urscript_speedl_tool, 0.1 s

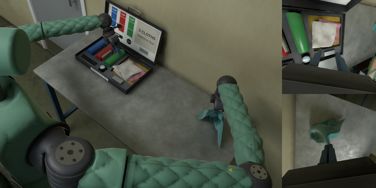R 420 1118 765, 1 100 1, -19 1 -98, 2. L -107 1141 1203, 34 90 -27, 49 -41 -77, 44. Base. Camera 1317, 3 79 61, 100 -3 0

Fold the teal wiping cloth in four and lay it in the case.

speedl(in_tool([-0.015, 0.002, -0.195, 0.01, 0.01, -0.21]), a=5) # right
rq_move(244) # right
speedl(in_tool([-0.024, 0.056, -0.011, -0.04, 0.14, 0.32]), a=5) # left
rq_move(152) # left
set_base([0.000, 0.000, 0.00])
